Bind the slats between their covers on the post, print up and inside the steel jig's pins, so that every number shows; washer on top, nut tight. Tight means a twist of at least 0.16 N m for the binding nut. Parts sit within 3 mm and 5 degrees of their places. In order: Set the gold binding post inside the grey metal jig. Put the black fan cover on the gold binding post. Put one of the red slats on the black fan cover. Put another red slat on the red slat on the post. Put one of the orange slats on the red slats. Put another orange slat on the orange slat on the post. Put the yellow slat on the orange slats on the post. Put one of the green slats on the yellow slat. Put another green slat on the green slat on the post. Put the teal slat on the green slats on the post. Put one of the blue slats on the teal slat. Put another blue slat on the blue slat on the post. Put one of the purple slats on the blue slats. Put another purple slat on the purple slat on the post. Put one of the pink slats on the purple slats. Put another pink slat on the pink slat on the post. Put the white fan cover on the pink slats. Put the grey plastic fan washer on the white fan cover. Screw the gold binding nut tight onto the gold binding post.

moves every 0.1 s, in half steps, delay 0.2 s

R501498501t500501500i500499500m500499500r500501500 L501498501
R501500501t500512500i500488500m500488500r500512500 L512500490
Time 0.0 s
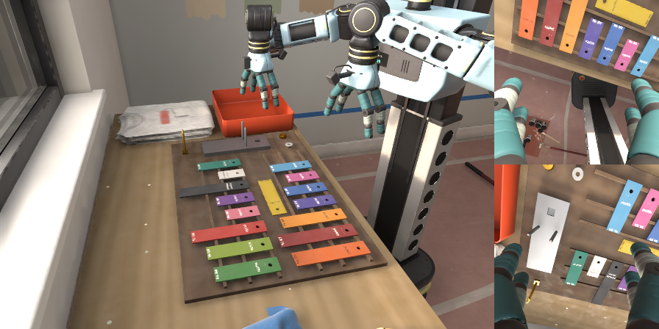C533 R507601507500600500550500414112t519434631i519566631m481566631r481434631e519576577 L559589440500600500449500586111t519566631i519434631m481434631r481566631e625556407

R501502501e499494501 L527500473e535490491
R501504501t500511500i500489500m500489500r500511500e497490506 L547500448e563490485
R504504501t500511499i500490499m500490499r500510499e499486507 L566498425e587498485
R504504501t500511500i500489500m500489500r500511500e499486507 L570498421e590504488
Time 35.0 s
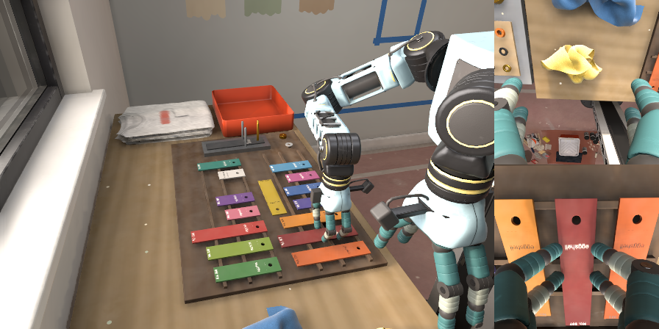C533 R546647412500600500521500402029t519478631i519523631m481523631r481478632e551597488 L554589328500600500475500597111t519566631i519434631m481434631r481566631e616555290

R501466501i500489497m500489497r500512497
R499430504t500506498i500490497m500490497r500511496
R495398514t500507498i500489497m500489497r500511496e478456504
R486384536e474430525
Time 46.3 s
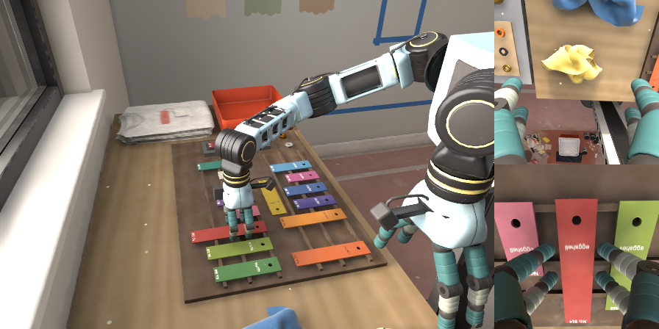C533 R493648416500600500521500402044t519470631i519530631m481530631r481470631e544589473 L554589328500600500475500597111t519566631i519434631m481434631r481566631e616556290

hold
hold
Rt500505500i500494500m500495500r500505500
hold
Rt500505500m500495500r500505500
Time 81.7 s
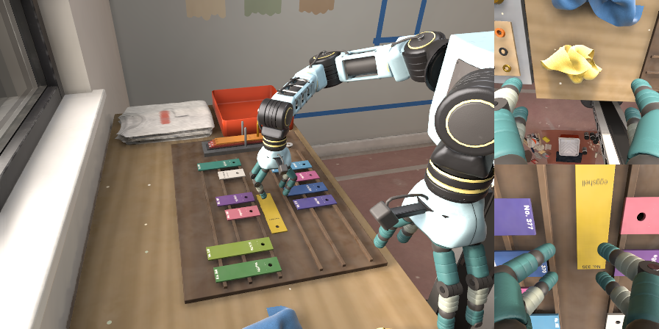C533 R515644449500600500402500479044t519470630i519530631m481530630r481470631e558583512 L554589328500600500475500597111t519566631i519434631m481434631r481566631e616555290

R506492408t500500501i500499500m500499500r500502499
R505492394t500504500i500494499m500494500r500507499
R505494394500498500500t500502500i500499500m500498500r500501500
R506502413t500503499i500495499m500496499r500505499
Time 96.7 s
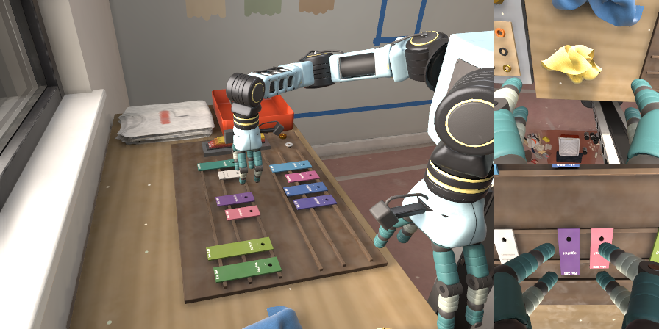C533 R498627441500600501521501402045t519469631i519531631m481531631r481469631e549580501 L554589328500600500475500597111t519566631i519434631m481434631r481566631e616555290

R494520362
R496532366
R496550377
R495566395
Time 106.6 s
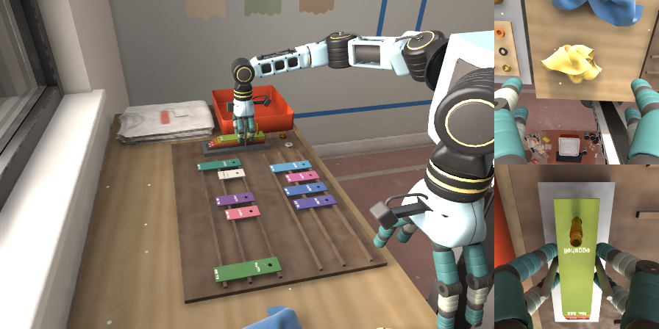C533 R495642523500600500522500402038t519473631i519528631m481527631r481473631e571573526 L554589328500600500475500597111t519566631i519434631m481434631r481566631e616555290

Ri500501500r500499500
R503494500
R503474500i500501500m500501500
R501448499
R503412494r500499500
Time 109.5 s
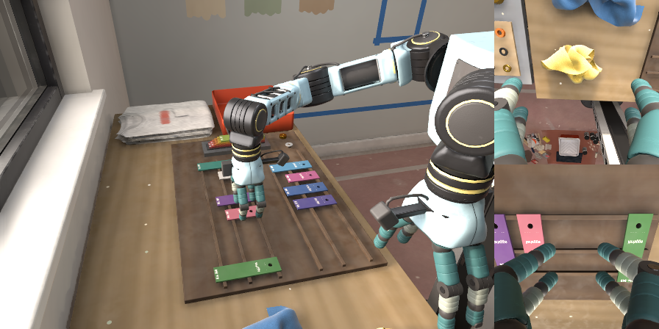C533 R499629409501600501522501402044t519470631i519530631m481530631r481470631e542582474 L554589328500600500475500597111t519566631i519434631m481434631r481566631e616555290

R507564392
R504570425
R502564459
R501544484
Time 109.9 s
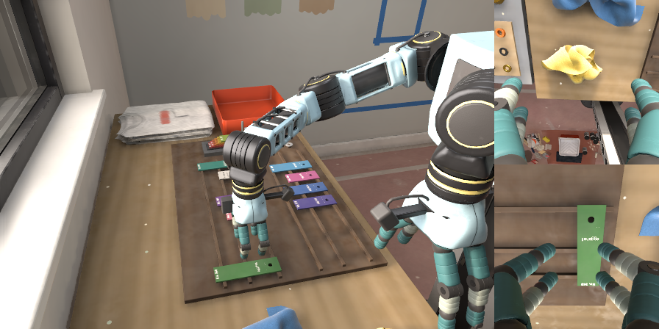C533 R499637388501600501522501402044t519470631i519530631m481530631r481470631e543581452 L554589327500600500475500597111t519566631i519434631m481434631r481566631e616555290

R500522497497500503500
R500508503
hold
hold
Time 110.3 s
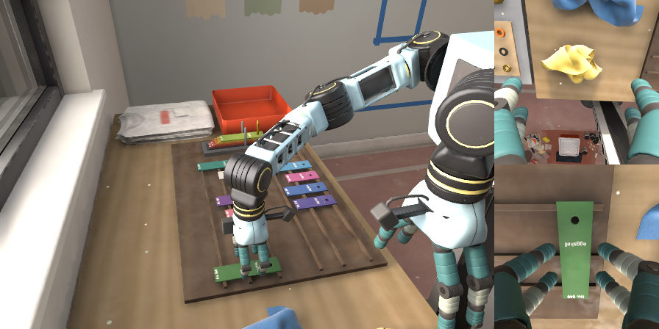C533 R499644385500600500522500402044t519470631i519530631m481530631r481470631e547582445 L554589328500600500475500597111t519566631i519434631m481434631r481566631e616555290

hold
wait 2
R502498507
hold
R502498507
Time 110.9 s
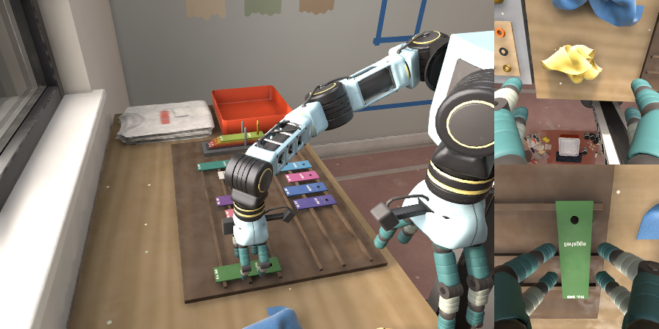C533 R499644385500600500522500402044t519470631i519530631m481530631r481470631e547583445 L554589327500600500475500597111t519566631i519434631m481434631r481566631e616555289

hold
hold
hold
R503510503
R503522503
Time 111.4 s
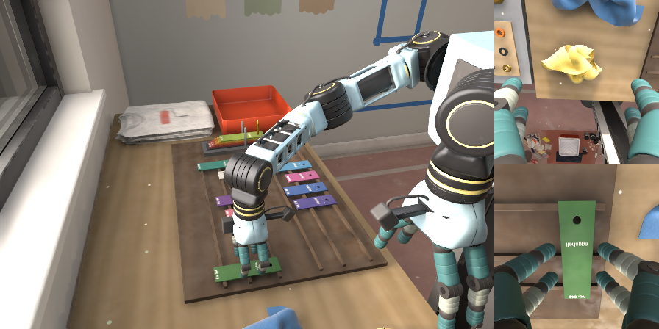C533 R499644385500600500522500402044t519470631i519530631m481530631r481470631e546583446 L554589327500600500475500597111t519566631i519434631m481434631r481566631e616555289

R504530504
R502528504
R502518504
hold
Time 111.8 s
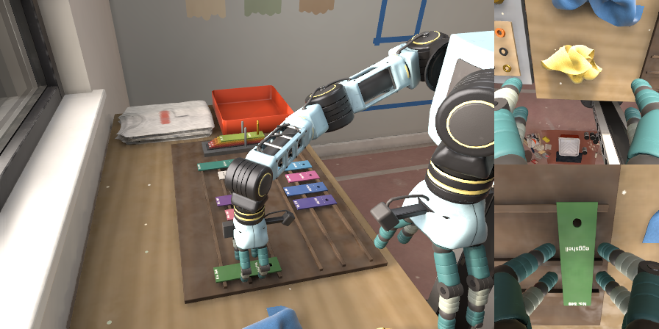C533 R499648385500600500522500402044t519470631i519530631m481530631r481470631e547584445 L554589327500600500475500597111t519566631i519434631m481434631r481566631e616555289

R503502503
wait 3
Rt500504500i500495500m500495500r500504500
hold
Rt500504500r500504500
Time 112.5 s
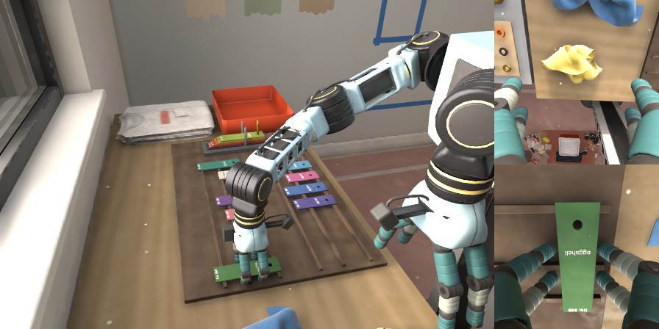C533 R499650385500600500522500402044t519470631i519530631m481530631r481470631e547585445 L554589327500600500475500597111t519566631i519434631m481434631r481566631e616555290

Rt500499500i500499500m500495500r500504500
Rt500501500i500498500m500498500r500502500
Rt500505499i500492498m500493498r500507499
Rt500509498i500487497m500488497r500512497
Rt500509498i500487497m500487497r500513497
R503496503
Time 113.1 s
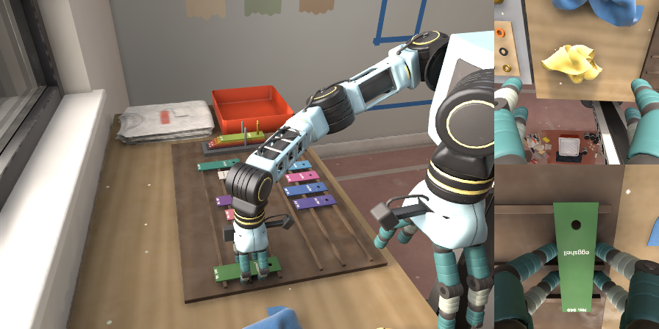C533 R499650385500600500522500402037t519473631i519526631m481526631r481473631e547585445 L554589327500600500475500597111t519566631i519434631m481434631r481566631e616555290

R503476503m500488497
R502452504
R500416511
R501394523
R501386550e472466564
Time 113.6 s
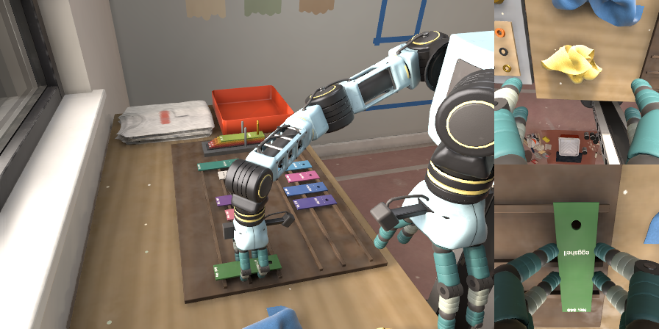C533 R499647385500600500522500402035t519474631i519526631m481525631r481474631e547584446 L554589327500600500475500597111t519566631i519434631m481434631r481566631e616555289

R501398579e471472585
R499422608e476484606
R498446626e487494615
R499468637
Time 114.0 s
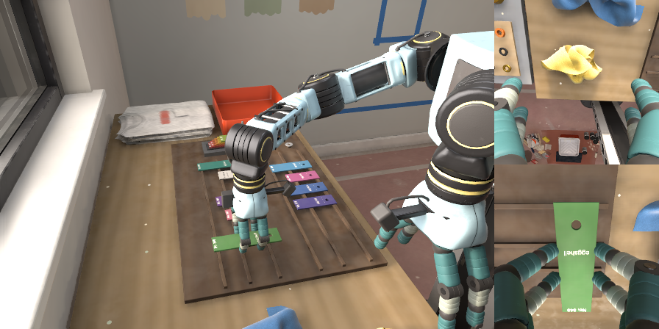C533 R499630391499600500522500402035t519474631i519526631m481525631r481474631e542579455 L554589327500600500475500597111t519566631i519434631m481434631r481566631e616555289

R498482642
R499492643
R499498643
R498500644
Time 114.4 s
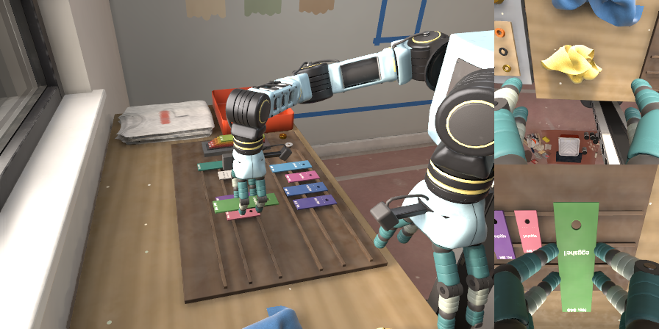C533 R499623412499600499522500402035t519474631i519526631m481525631r481474631e541579476 L554589328500600500475500597111t519566631i519434631m481434631r481566631e617555289

R498500644
R498500644
R499500643
R499500643
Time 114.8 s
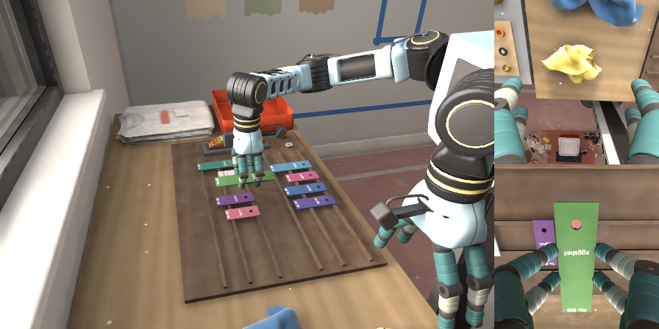C533 R498623435499600499522500402035t519474631i519526631m481525631r481474631e546580494 L554589328500600500475500597111t519566631i519434631m481434631r481566631e617555289

R498498642
R498498642e551476574
R498498642e550470567
R499500640
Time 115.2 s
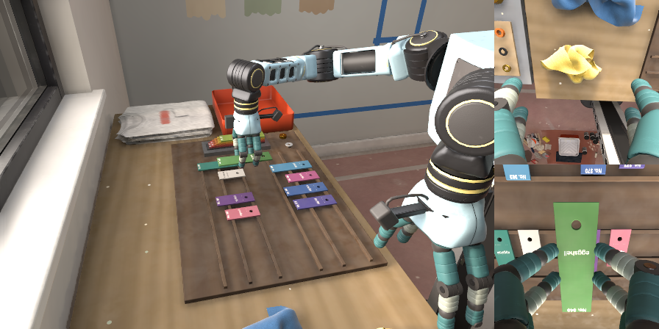C533 R498623458499600499522500402035t519474631i519526631m481525631r481474631e554578510 L554589328500600500475500597111t519566631i519434631m481434631r481566631e617555289

R499498640
R499498640
R499498640
R499498640
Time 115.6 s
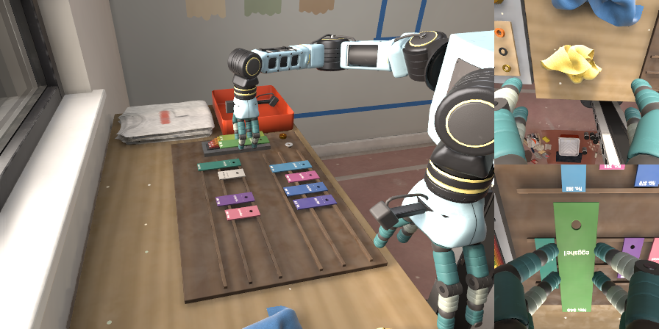C533 R497623481500600499522500402035t519474631i519526631m481525631r481474631e563574520 L554589328500600500475500597111t519566631i519434631m481434631r481566631e616555289

R499500640
R499502637
R498508629
R500518600
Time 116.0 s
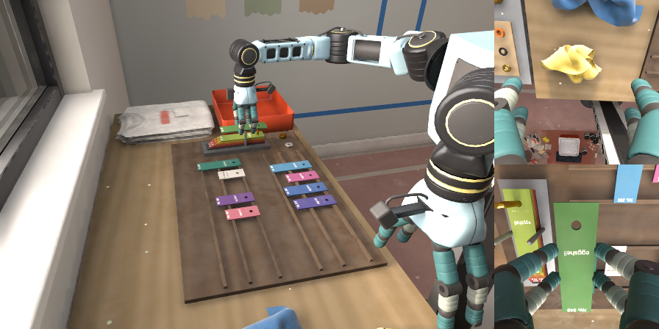C533 R497623504500600499522499402035t519474631i519526631m481525631r481474631e570570526 L554589328500600500475500597111t519566631i519434631m481434631r481566631e616555290

R501526566
R501522534
hold
hold
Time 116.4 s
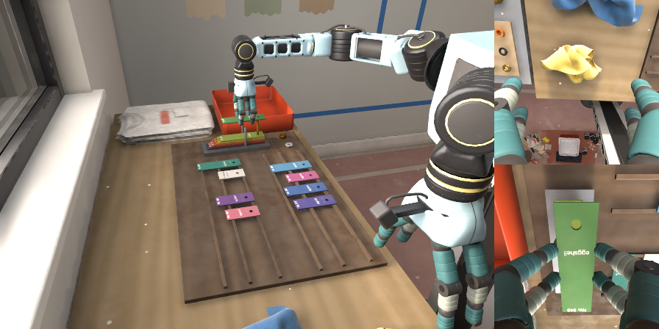C533 R496626522500600499522499402035t519474631i519526631m481525631r481474631e573569528 L554589328500600500475500597111t519566631i519434631m481434631r481566631e616555290

hold
hold
hold
hold
R503498494
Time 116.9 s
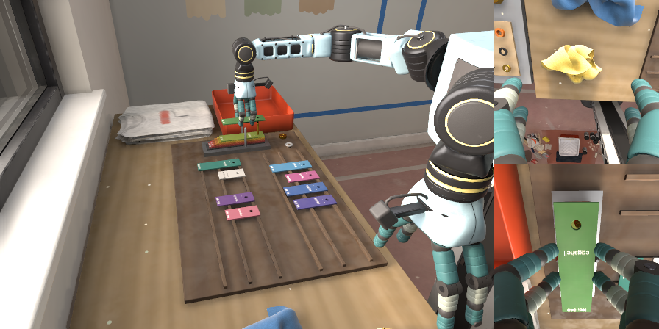C533 R496627524500600500522500402035t519474631i519526631m481525631r481474631e573569528 L554589328500600500475500597111t519566631i519434631m481434631r481566631e616555290

hold
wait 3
R501500499
R500504500
R500512500
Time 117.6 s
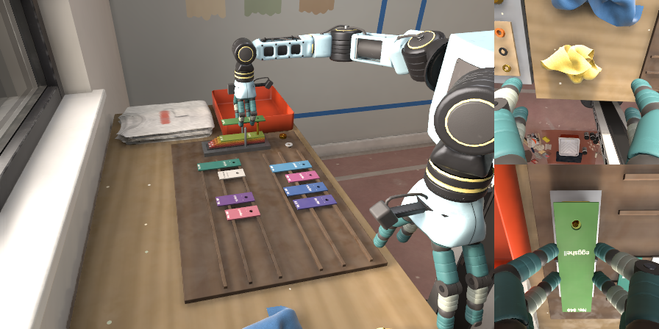C533 R496627523500600500522500402035t519474631i519526631m481525631r481474631e573569528 L554589328500600500475500597111t519566631i519434631m481434631r481566631e616555290

R501520499
R501528499
R504532498
R504542498
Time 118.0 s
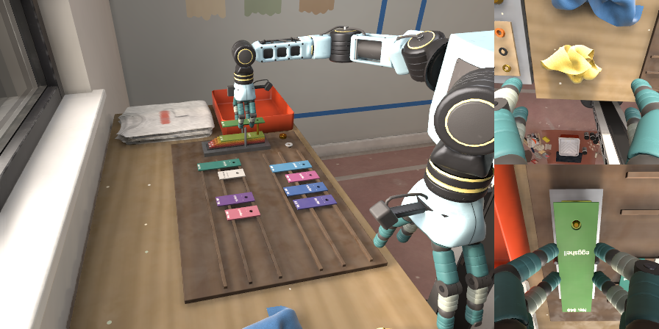C533 R496630523500600500522500402035t519474631i519526631m481525631r481474631e573570528 L554589328500600500475500597111t519566631i519434631m481434631r481566631e616555290

R503548500
R503548500
R501540499
R501526499
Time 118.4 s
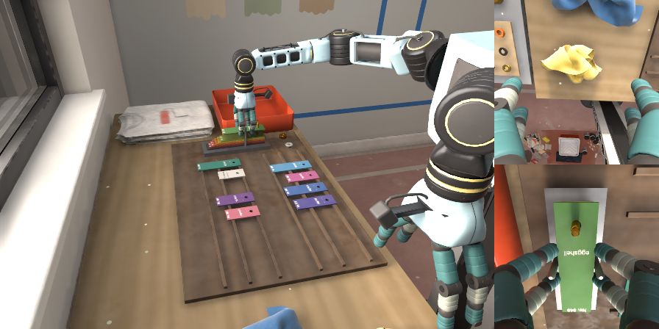C533 R496637523500600500522500402035t519474631i519526631m481525631r481474631e572572528 L554589328500600500475500597111t519566631i519434631m481434631r481566631e616555290

hold
hold
hold
hold
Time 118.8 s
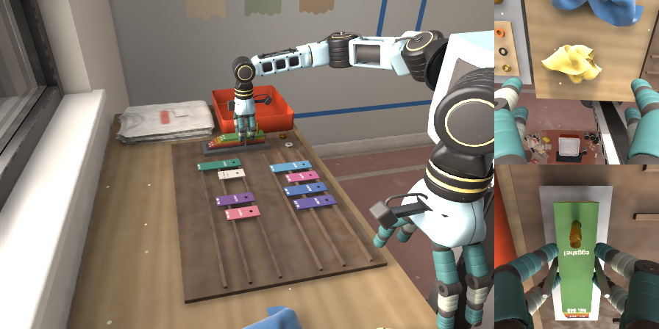C533 R496641523500600500522500402035t519474631i519526631m481525631r481474631e572573527 L554589328500600500475500597111t519566631i519434631m481434631r481566631e616555290

Rt500505499i500491498m500491498r500509498
Rt500502499i500497499m500497499r500503499
Rt500499500i500501500m500501500r500499500
Rt500497500i500503500m500503500r500497500
Rt500497500i500503500m500503500r500497500
hold
R503494500i500502500m500502500
R503476500m500502500
R501452499
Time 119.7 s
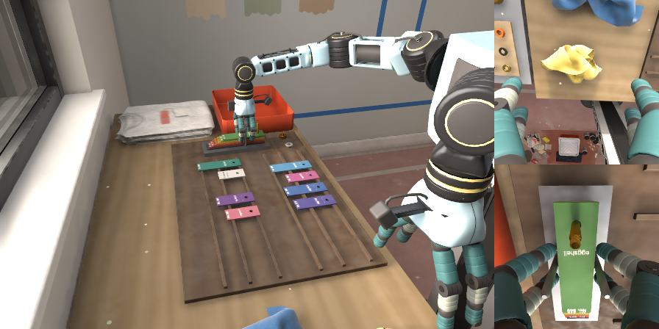C533 R496641523500600500522500402042t519471630i519529631m481529631r481471631e572573527 L554589328500600500475500597111t519566631i519434631m481434631r481566631e616555290

R501418496t500499500
R497398486
R480410460r500499500
R459442427e453504465
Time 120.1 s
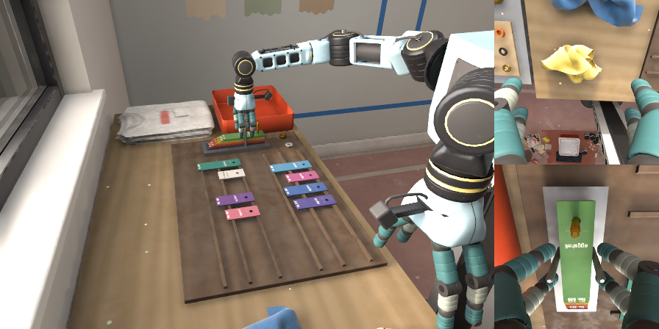C533 R496635523500600500522500402043t519470630i519530631m481530631r481470631e572572528 L554589328500600500475500597111t519566631i519434631m481434631r481566631e616555290

R443484402
R436512390
R436536390
R440552394
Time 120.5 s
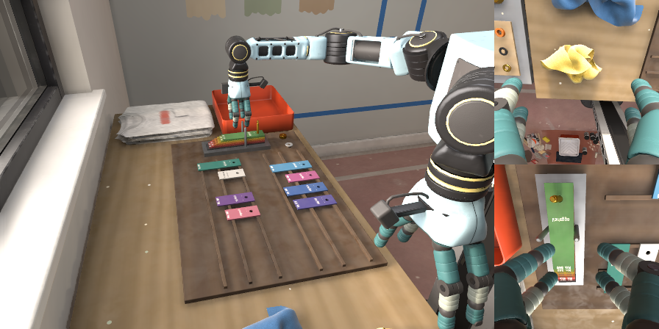C533 R490624514500600500522500402044t519470630i519530631m481530631r481470631e566571524 L554588328500600500475500597111t519566631i519434631m481434631r481566631e616555290

R449570405
R458582421
R471580446
R485568470
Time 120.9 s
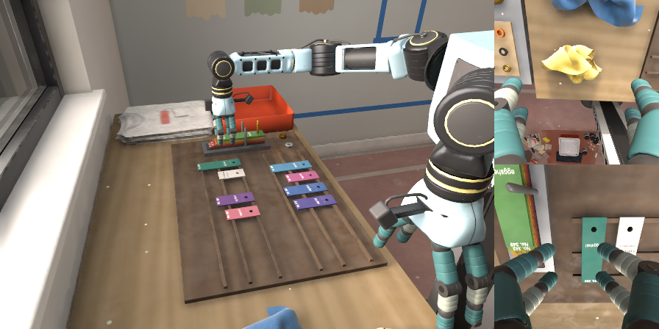C533 R480632497501600500522500402044t519470630i519530631m481530631r481470631e555576511 L554589328500600500475500597111t519566631i519434631m481434631r481566631e616555290

R495544487
hold
hold
hold
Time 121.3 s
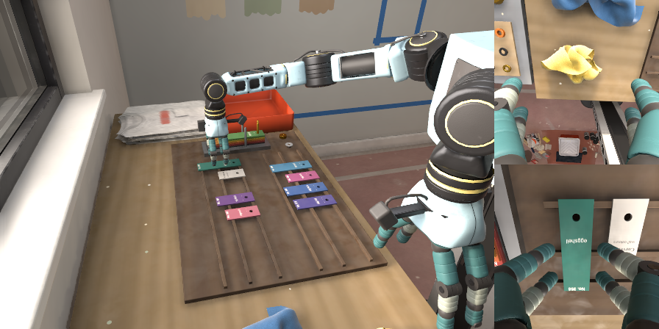C533 R476643490501600500522500402044t519470630i519530631m481530631r481470631e551581503 L554589328500600500475500597111t519566631i519434631m481434631r481566631e616555289

hold
hold
hold
hold
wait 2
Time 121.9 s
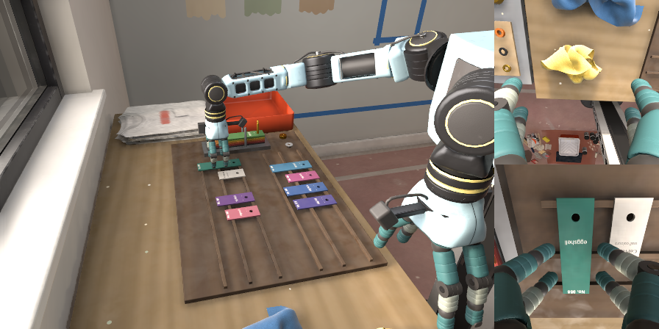C533 R476644490500600500522500402044t519470630i519530631m481530631r481470631e551581503 L554589328500600500475500597111t519566631i519434631m481434631r481566631e616555289

R504510501
R504522501
R504528501
R501526501
R501518501
hold
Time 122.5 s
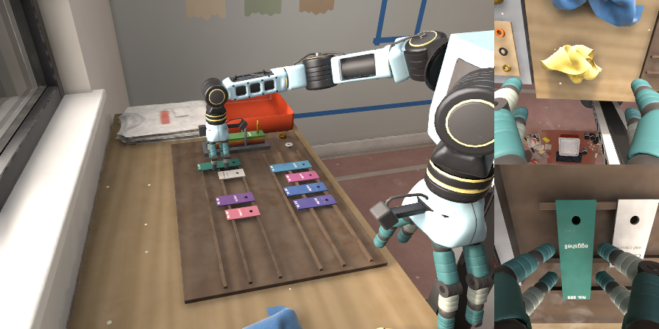C533 R476647490500600500522500402044t519470630i519530631m481530631r481470631e551582503 L554589328500600500475500597111t519566631i519434631m481434631r481566631e616555289

hold
hold
hold
R503498500500502500500t500504500i500495500m500495500r500504500
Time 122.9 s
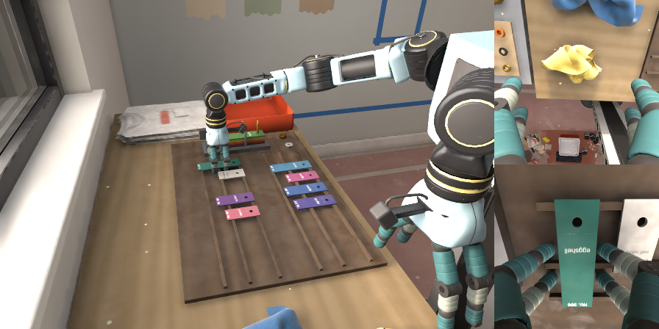C533 R476650490500600500522500402044t519470630i519530631m481530631r481470631e551583502 L554589328500600500475500597111t519566631i519434631m481434631r481566631e616555289

hold
Rt500504500r500504500
Rt500501500i500496500m500495500r500504500
Ri500498500m500498500r500502500
Rt500504500i500493499m500493499r500507499
Rt500508499i500488497m500488497r500512497
